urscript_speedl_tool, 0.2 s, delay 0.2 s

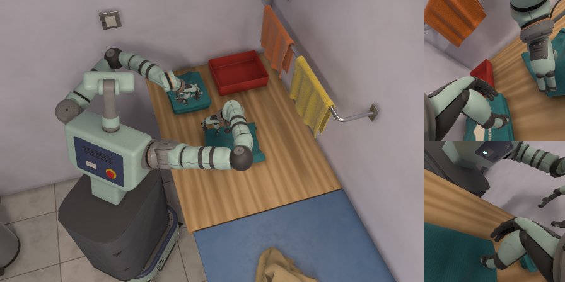R -8 1396 1038, 0 100 0, -94 0 34, 40, tips 12 13 104, 18 65 105, 3 66 105. L -97 1291 1133, 0 100 0, -79 0 -61, 41, tips 13 -13 104, 18 -66 105, 4 -66 105. Base. Camera 2265, 0 82 57, 100 0 0

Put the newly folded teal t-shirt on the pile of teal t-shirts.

speedl(in_tool([0.001, 0.012, 0.036, 0.00, 0.00, -0.44]), a=5) # right
rq_move(125) # right
set_thumb([0.000, 0.000, 0.000]) # right
set_index([0.000, 0.000, 0.000]) # right
set_middle([0.000, 0.000, 0.000]) # right
speedl(in_tool([-0.030, 0.038, 0.017, 0.01, 0.01, -0.39]), a=5) # left
rq_move(125) # left
set_thumb([0.000, 0.000, 0.000]) # left
set_index([0.000, 0.000, 0.000]) # left
set_middle([0.000, 0.000, 0.000]) # left
set_base([0.000, 0.000, 0.00])
